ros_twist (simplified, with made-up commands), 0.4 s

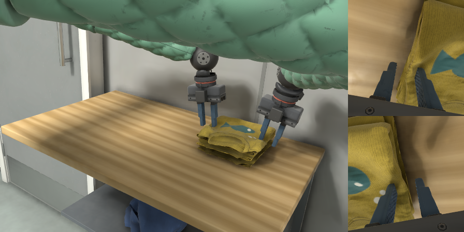R 864 -418 881, 0 18 -98, 4 -98 -18, 30. L 856 -222 882, 0 -17 -99, 4 -98 17, 30. Base. Camera -13 -658 1283, 78 51 -37, 56 -82 5

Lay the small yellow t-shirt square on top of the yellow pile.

right_twist: {linear: {x: 0.002, y: -0.038, z: -0.002}, angular: {x: 0.00, y: 0.00, z: 0.00}}
right_gripper: {position: 0.030}
left_twist: {linear: {x: -0.001, y: 0.037, z: -0.002}, angular: {x: 0.00, y: 0.00, z: 0.00}}
left_gripper: {position: 0.030}
cmd_vel: {linear: {x: 0.000, y: 0.000}, angular: {z: 0.000}}
